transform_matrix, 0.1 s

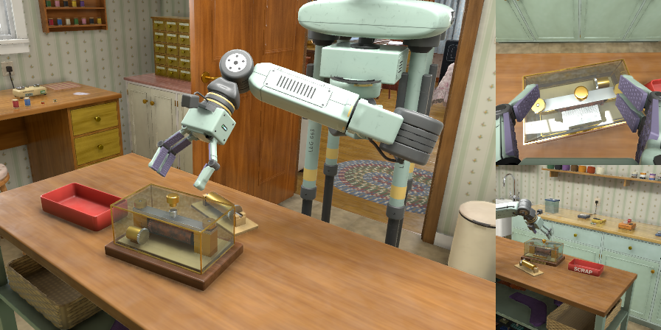R 766 -195 1008, 67 -16 -73, -23 -97 0, 103. Base. Camera 1394 254 1331, -84 -41 -36, -44 90 2
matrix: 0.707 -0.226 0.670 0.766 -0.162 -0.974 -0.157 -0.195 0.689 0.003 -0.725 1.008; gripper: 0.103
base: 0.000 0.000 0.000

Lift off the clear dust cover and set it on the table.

matrix: 0.723 -0.226 0.653 0.768 -0.165 -0.974 -0.154 -0.200 0.671 0.003 -0.742 0.990; gripper: 0.063
